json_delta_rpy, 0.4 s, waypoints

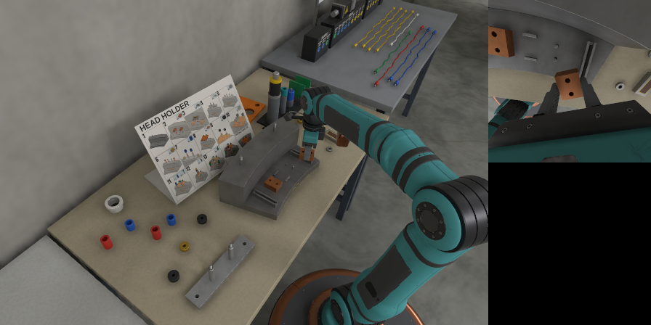R 527 -29 103, 0 0 -100, 85 -53 0, 40. Base. Camera -211 488 949, 65 -24 -72, -35 -94 1

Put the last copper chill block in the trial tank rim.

{"arm": {"position": {"x": 13.7, "y": 54.6, "z": -16.2}, "rotation": {"roll": 0.5, "pitch": 0.3, "yaw": -23.3}, "grip": 0.00}, "base": {"forward": 0.0, "left": 0.3, "turn_left": 0.0}}
